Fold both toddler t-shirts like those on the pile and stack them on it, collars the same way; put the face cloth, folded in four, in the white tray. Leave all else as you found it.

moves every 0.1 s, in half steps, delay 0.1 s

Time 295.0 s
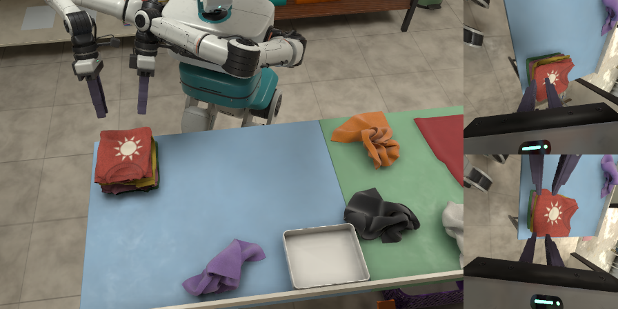C553 R402744467510590457508457410023e358696560 L430744470483587454521458412023e505684460

B501500508
B502500521
B504500536
R501500497 L501500497 B505500549
R501500497500498500500 B506500560
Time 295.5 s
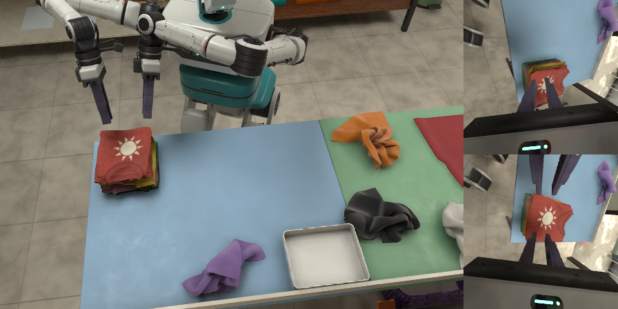C553 R410744456514590458517456412023e357696545 L438743463488587452530457415023e513684461

L502500499 B507501567
R502500499 B508501570
B508501570
B507500567
B506500561
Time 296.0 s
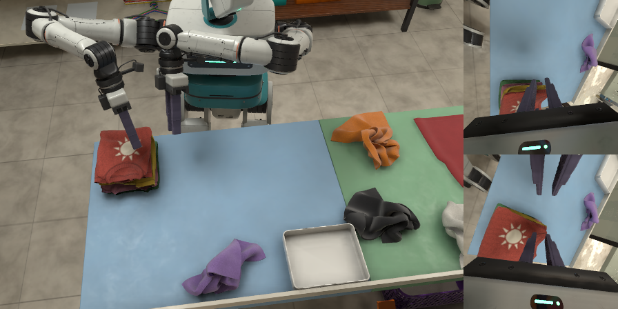C553 R434744436524590463538456419023e361696513 L459744449500587451549458424023e531684464

B505500551
B504500539
R498500501 B503500524
L498500501 B501500510
R496500501 L496500501
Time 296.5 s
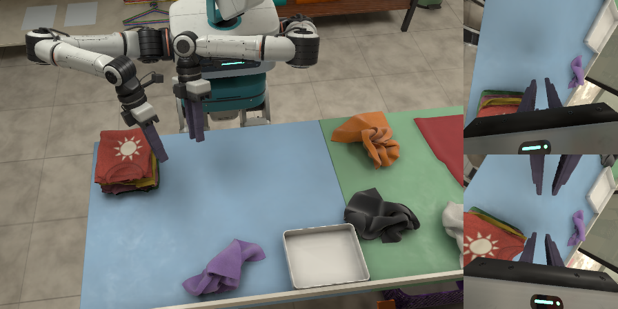C553 R451744426529590467550457425023e368696488 L474744443507587451560458433023e544684469

hold
hold
hold
L512500493500506500500
L524498485500512500503
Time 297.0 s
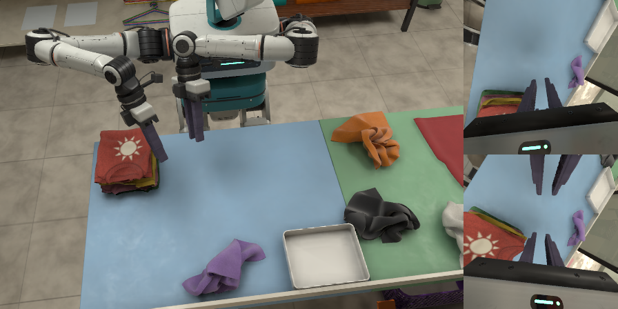C553 R450744426530590467550456425023e368697488 L474744443507587451560457432023e544684470

L540498475500518500500
L550498467500522500504
L557498462500528500500
L560496459500530500506
L558496460502530499500
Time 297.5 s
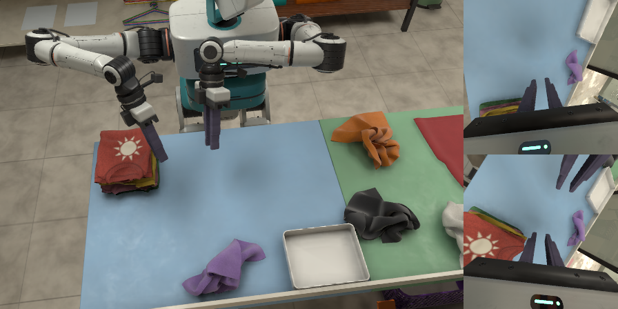C553 R450744426530590467550456425023e368697488 L487743435496587451544457421023e561687468

L550498461501532497507
L539500460499532498500
L529500462499530496500
L522500462497528491500
L519500463493526486503
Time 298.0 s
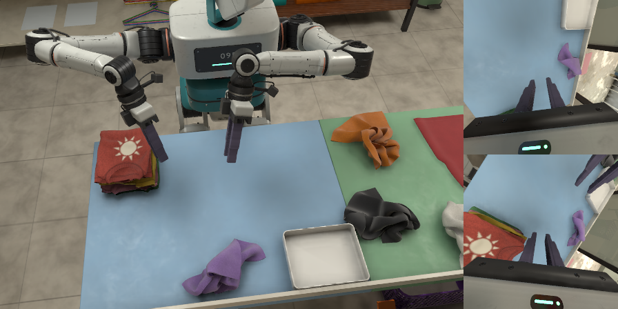C553 R450744426530590467550456425023e368697488 L498742424484587454518456412030e581695470

L515500465491524482500
L515500465491524482500
L514502467491524482500
L514504469491524482500
L512502470491524482500
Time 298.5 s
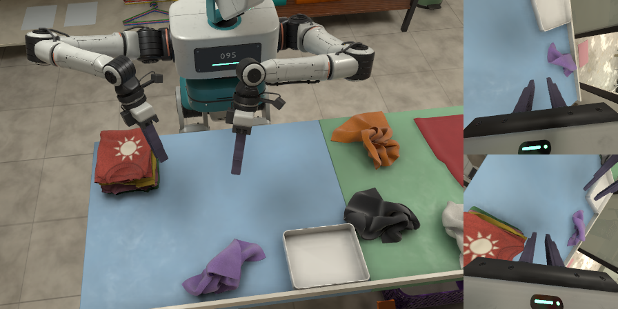C553 R450744426529590467550456425023e368697488 L502743414487586451489449415033e582696470

L512502470491524482503
L511504471492526484500
L510504469492526484505
L510502469491524482500
L506502470491524482500
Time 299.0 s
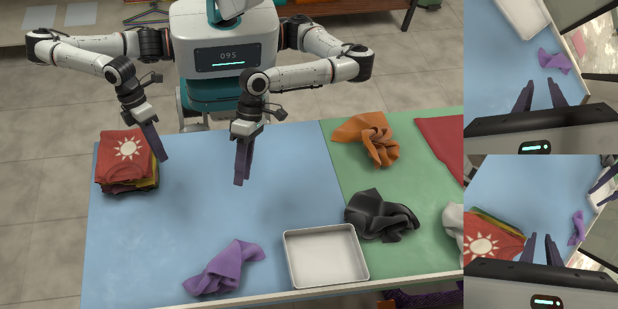C553 R450744426529590467550456425023e368697488 L505744406489584447461447425038e582697469

L506504470492524484500
L508504469492524484500
L507504468491524482500
L505504466491526482503
L502504465493524481500
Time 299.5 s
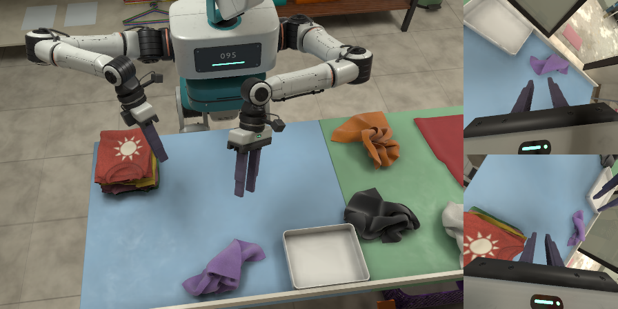C553 R450744426529590467550456425023e368697488 L507745397490582443436451441038e581698469

L504506464495524481504
L504506464495524481500
L504508464493522481505
L502508465492522479500
L502508465492524479506
